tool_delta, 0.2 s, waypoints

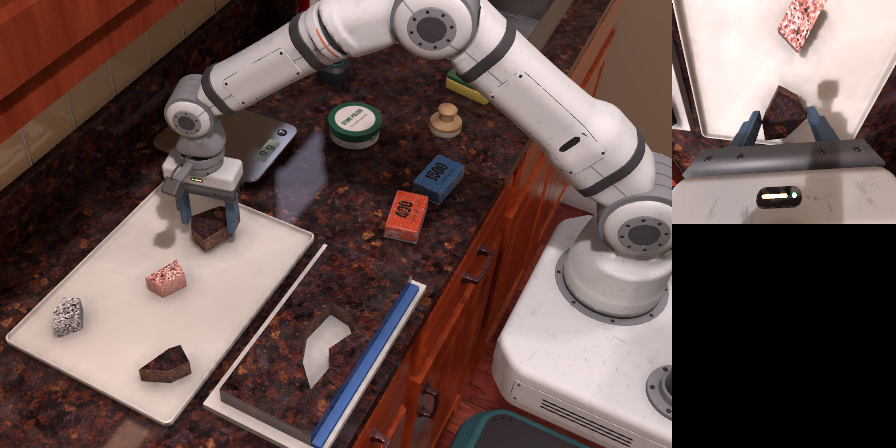R -181 945 930, 0 100 0, -97 0 25, 66. Camera 996, 1 71 70, 100 -2 0

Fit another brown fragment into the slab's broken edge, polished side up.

R502496469499500505490
